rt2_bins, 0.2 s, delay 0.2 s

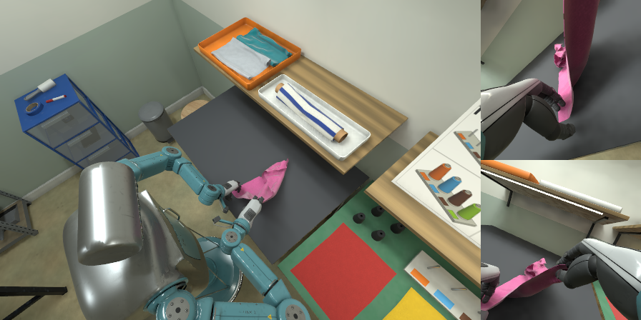R 436 -49 170, 38 42 -82, 91 0 42, 0, tips 14 51 120, 22 53 124, 4 58 126. L 405 90 25, -1 0 -100, -96 -27 1, 41, tips 15 -19 124, 21 -75 125, 4 -75 126. Base. Camera 299 -342 1073, 20 47 -86, 80 -59 -13

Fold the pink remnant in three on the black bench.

0 128 128 128 128 128 128 255 128 128 128 128 128 128 128 128 128 128 128 126 128 128 128 147 128 128 128 128 128 128 128 128 128 128 128 128
